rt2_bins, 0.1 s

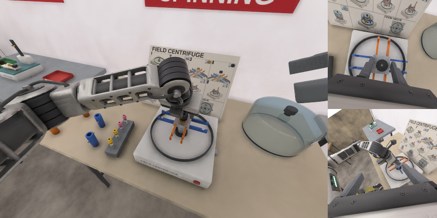R 271 -187 401, 45 71 -54, 77 -62 -16, 110. L 438 -79 166, 39 -24 -89, -45 -89 5, 46. Base. Head -1 44. Camera 123 -2 486, 72 -2 -69, -2 -100 0

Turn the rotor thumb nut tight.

0 128 128 128 128 128 128 0 128 128 128 129 137 137 148 128 128 128 128 128
